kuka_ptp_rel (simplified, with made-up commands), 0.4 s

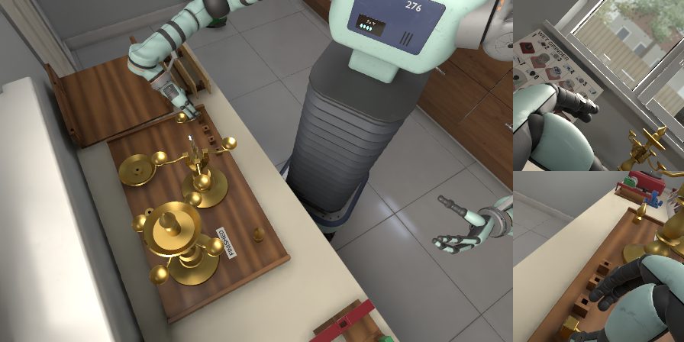R joints 14 59 -7 72 138 -109 -27, 361 -427 83, -37 22 -90, 51 86 0, 34, tips 13 16 104, 17 62 105, 3 63 105. L joints -2 74 -25 106 20 42 108, 415 290 250, 17 -98 9, -98 -18 -9, 81, tips 13 10 103, 18 -89 104, 3 -89 105. Torso joints 284. Camera 807 70 829, -43 -24 -87, -53 85 2

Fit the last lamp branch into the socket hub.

R: PTP_REL {A1 -0.30, A2 -0.74, A3 -0.05, A4 -0.62, A5 -0.83, A6 0.41, A7 -1.04}
R: GRIP(33.8)
